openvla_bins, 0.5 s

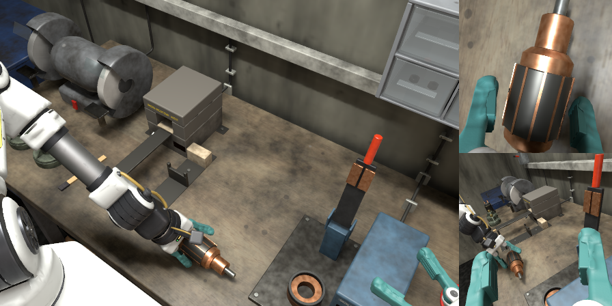R 231 158 544, -51 -60 62, 86 -36 36, 72. L -69 193 855, 54 50 67, -58 81 -13, 64. Camera 813, 0 -67 -75

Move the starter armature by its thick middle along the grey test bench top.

128 128 128 128 128 128 255 109 81 90 97 140 131 253
